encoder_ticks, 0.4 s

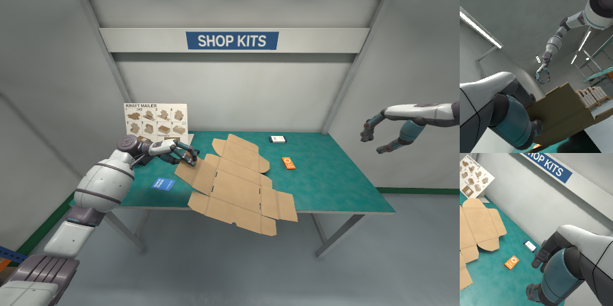R joints 25 128 -22 120 134 -13 -18, 598 -473 1171, 17 5 -98, 94 30 18, 33, tips 21 32 153, 30 84 155, 5 85 155. L joints 50 35 -16 88 125 -82 -73, 667 166 1018, -4 -77 -63, 5 63 -78, 0, tips 23 -51 148, 35 -68 157, 5 -71 155. Torso joints 490. Base. Head 0 40. Camera 195 0 1465, 77 0 -64, 0 -100 0
2332,3501,1801,3412,3568,1905,1846,33,21,32,153,30,84,155,5,85,155,2622,2446,1867,3047,3475,1113,1215,0,23,-51,148,35,-68,157,5,-71,155,490,0,0,2048,2048,2503

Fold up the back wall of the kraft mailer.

2334,3502,1801,3412,3569,1905,1847,33,21,31,153,29,85,155,5,85,154,2600,2443,1866,2983,3481,1078,1141,0,26,-62,144,32,-59,154,5,-68,154,489,0,0,2048,2048,2504
